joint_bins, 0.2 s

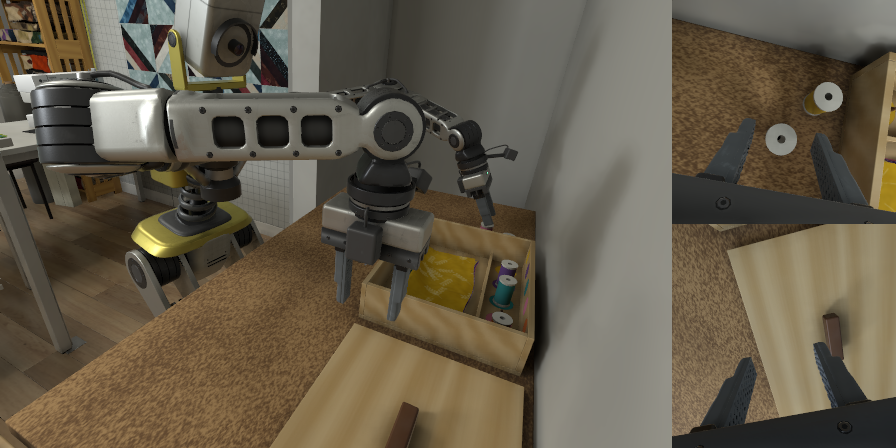R joints 110 27 -103 67 -72 93 -61, 546 -172 967, 0 0 -100, 98 17 0, 55. L joints 114 65 -123 92 82 -56 40, 546 409 877, 46 8 -89, 17 -99 0, 53. Torso joints 313. Base. Camera 714 -485 1241, -52 73 -44, 80 60 5

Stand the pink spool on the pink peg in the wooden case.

128 128 128 128 128 128 128 127 126 128 128 128 127 130 129 124 128 128 128 128
